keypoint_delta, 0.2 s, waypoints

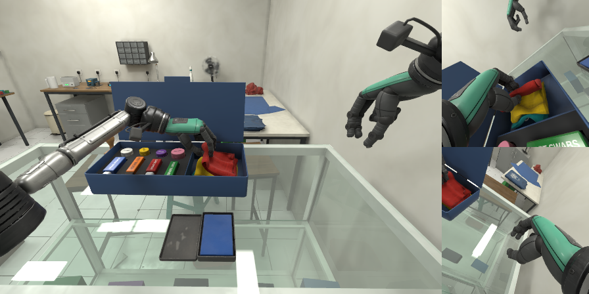R 289 169 373, -9 100 -1, 1 1 100, 30, tips 15 24 124, 23 69 126, 6 69 125, -10 40 66, -22 39 59. L -41 286 505, 46 88 8, -88 47 -4, 0, tips 16 -41 123, 23 -56 125, 6 -55 125, -11 -43 56, -22 -41 51. Base. Head 0 23. Camera 365, 0 46 89, 100 0 0

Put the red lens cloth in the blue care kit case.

R500500500501500495501500504t500499500i501501501m500500500r500500500l501500499 L490505500506497501498501500t500491497i499506498m499504498r500500500l500500500 B500500500
